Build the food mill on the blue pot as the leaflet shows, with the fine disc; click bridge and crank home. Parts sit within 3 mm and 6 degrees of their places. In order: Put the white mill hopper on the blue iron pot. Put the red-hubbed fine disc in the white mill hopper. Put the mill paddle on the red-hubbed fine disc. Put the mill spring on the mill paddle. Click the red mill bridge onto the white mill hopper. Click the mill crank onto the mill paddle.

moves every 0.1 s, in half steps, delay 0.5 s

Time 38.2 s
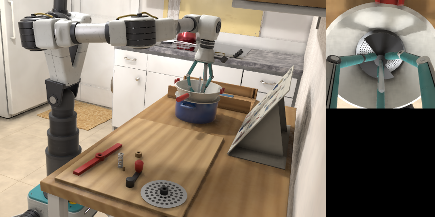C520 R547604589496600500420497439021t500484698i514508699m485509699e483534525

Rt500501500i500500501m500500501
Rt500499500i501500500m499500500
Rt500498500i501500500m499501500
Rt500498500i501501499m499501499
Rt500497500i502501500m498501500
Rm498501500
Ri503502500m498501500
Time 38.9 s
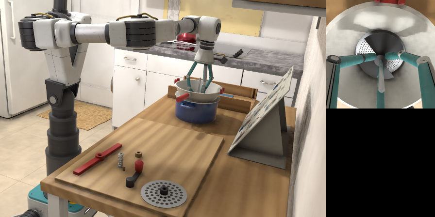C520 R547604589496600500420497439023t500483698i515509699m484510699e483534525

Rt500498501i503502500
hold
R498488502t500498501m499500500
R498468502t500499500
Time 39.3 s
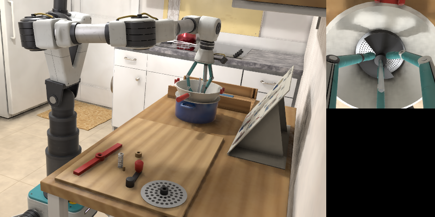C520 R547604589496600500420497439028t500480699i517510699m482511699e483534525

R498436502
R498404502e495452512
R496386498500502500500t500501500i498499500m501499500e491440511
R491380491500508500500t500506499i493496498m507496498e488434507
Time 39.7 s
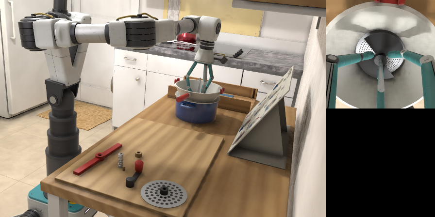C520 R547604589496600500420497439034t500477699i520512700m480512699e483534525

R477402466498516500500t500502500i498499500m502499500
R459434433498524500500t500504499i495497499m505498499
R443472402498530500500t500499501i502501501m499501501
R436494388500534498500e451496377
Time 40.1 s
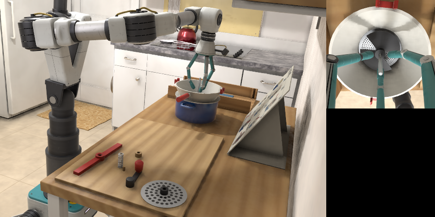C520 R547593589496600500420497440034t500476699i520512700m479512699e483530525

R431508385500534500500m498501501e441500376
R432516387498534500500e435506382
R432520387498534500500e432512389
R432522387498536500500e426516393
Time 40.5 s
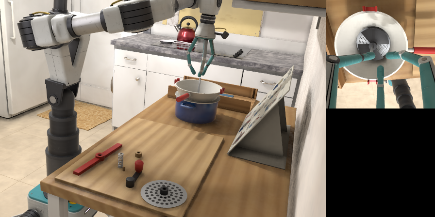C520 R542578581496600500415497448025t500481699i516509699m484509699e479520521

R434522387498536500500e423514401
R434520389498534500500e415514406
R434520389498534500500e411516412
R434522389498534502500
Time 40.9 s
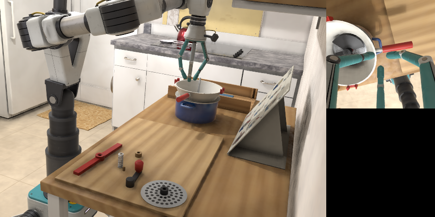C520 R531579561498600501406498466028t500479700i518510699m483510699e469520500

R434526389500536502500
R434530389500536500500e398524427
R434532389498536500500
R434532391498534500500
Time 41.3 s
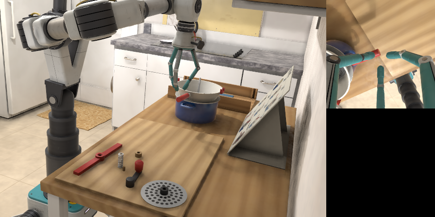C520 R520584541499600500401499487028t500479700i518510699m483510699e456522481

R434534393498534500500
R436534390498534500500
R434534389498536500500
R434532391498534500500e389530466
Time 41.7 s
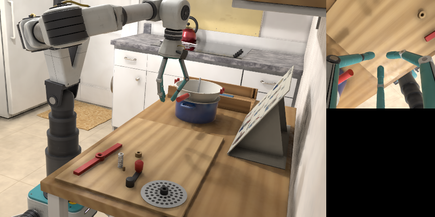C520 R509588521499600501400499508028t500479700i518510699m483510699e439526467

R434532391498536500500e394526476
R436532390498534500500e394526480
R436534392500534500500e401528487
R438538396500532498500
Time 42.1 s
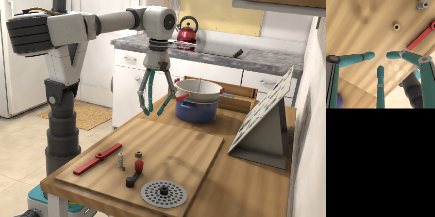C520 R498595502499600500404499528028t500479700i518510699m483510699e421531458

R450540415498526498500
R466542444498518500500
R482534473498510500500
hold
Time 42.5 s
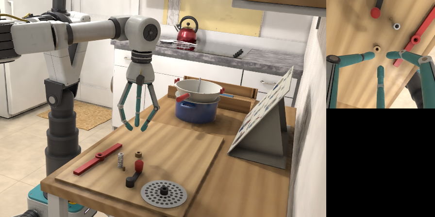C520 R486601482499600500412499548028t500479700i518510699m483510699e402536453

hold
hold
hold
R500510502
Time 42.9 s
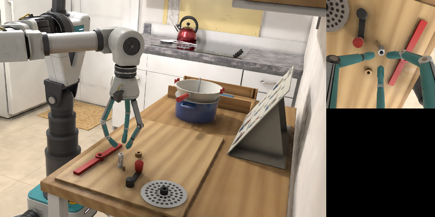C520 R478608468500600501420500560028t500479700i518510699m483510699e389540452

R500524502
R500532502
R500532502
R498524502
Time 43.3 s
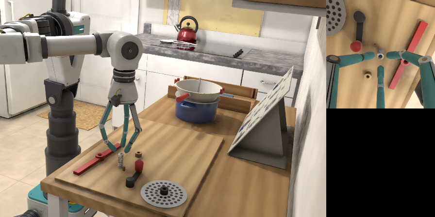C520 R478610467500600500421500561028t500479700i518510699m483510699e387541452

R498516504
R498508504
hold
hold
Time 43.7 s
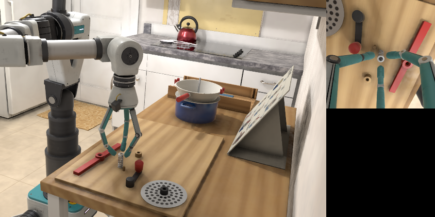C520 R478614467500600500421500561028t500479700i518510699m483510699e388542452

Rt500504500i498499500m502499500
Rt500506500i496498500m504497500
Rt500506500
Rt500506500i496498500m504497500
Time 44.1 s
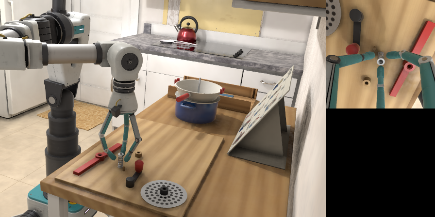C520 R478617467500600500421500561028t500479700i518510699m483510699e388543452

Rt500506500i496498500m504498500
Rt500506500i496498500m504498500
Rt500502500i496497500m505498500
Rt500504498i496497498m504497498
Rt500508497i491495496m509494496
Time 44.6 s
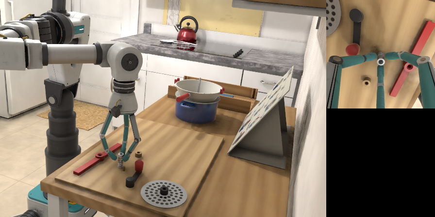C520 R478617467500600500421500561019t500485700i515509699m486508699e388543452

Rt500512495i486493494m514492494
R498494502m515492494
R498484502
R498470502i487492495m515491494
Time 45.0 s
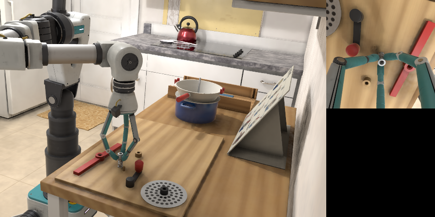C520 R478617467500600500421500561013t500489700i512507700m488507700e388543452

R498454504m514491494
R500442504
R500442502
R500450502
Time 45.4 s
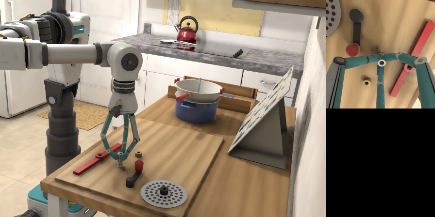C520 R478617467500600500421500561010t500491699i511507699m489507700e387543452

R498468502
hold
hold
Rt500509497i487494495
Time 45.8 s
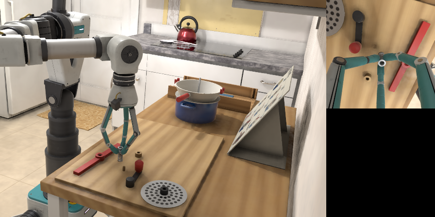C520 R478611467500600500421500561010t500491699i511507699m489507700e387542452

hold
R500494506
R507484518
R519472535e526482500
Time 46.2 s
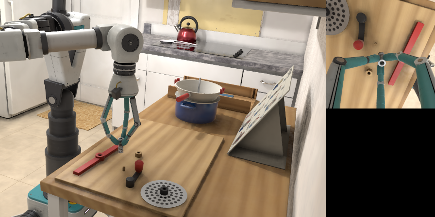C520 R478605467500600500421500561010t500491699i511507699m489507700e388541452

R535464564500500502500
R548460587
R558460606502500502500
R560460612
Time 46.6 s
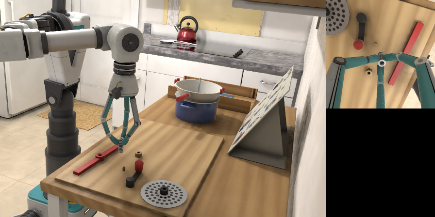C520 R478605467500600500421500561010t500491699i510507699m489507700e388541452

R560460614e594470517
R560460614502500500500e594466525
R562460614e599466531
R562462614504500502500e599468537
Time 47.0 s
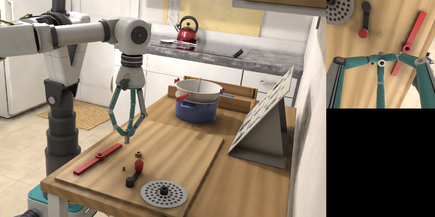C520 R483600476500600500421500561010t500491699i510507699m489507700e396537452

R562460614e599470543
R562460614e594468547
R561460616e590470552
R563460616502500500500e591468560
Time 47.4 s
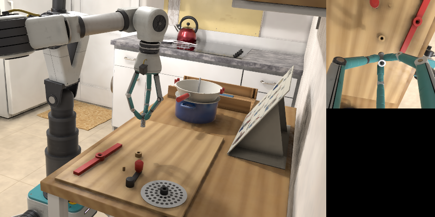C520 R494593495499600501421499561010t500491699i510507699m489507700e413532455

R561462616i487493495m515491493
R562464614502500500500
R563468616502500500500
R563470616e580480580
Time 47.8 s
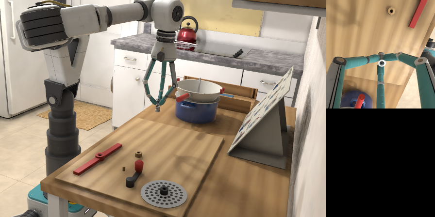C520 R505587514498600502421497561010t500491699i510507699m489506700e430526463

R563472618502500500500e577480587
R563474616e573478593
R563476618502500500500e569486597
R565476618e566490603
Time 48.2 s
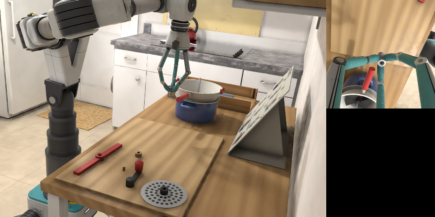C520 R516581533498600503421496561010t500491699i510507699m489506699e447520475

R565476618e560494608
R565476616502500498500e556494614
R560480614e551498617
R556488606502500500500e541498615
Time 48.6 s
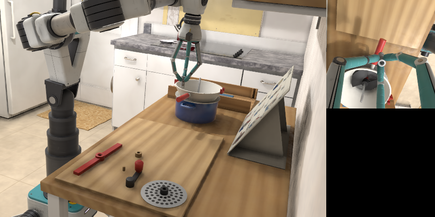C520 R527576553497600504421495561010t500491699i510507699m489506699e461516490

R542504579502500500500e530508586
R526520548
R510520521t499508498m516492494
hold
